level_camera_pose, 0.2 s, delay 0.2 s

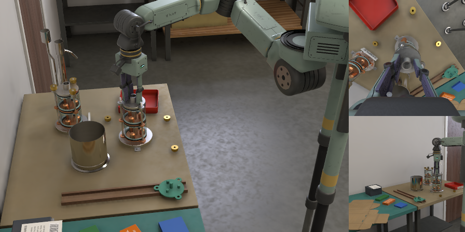R -131 857 1355, 0 100 0, 81 0 -59, 33. Base. Camera 1026, 0 57 82, 100 0 0
R467714589500600500581500441033 B500500500

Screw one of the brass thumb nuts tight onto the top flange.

R469707590500600500581500441033
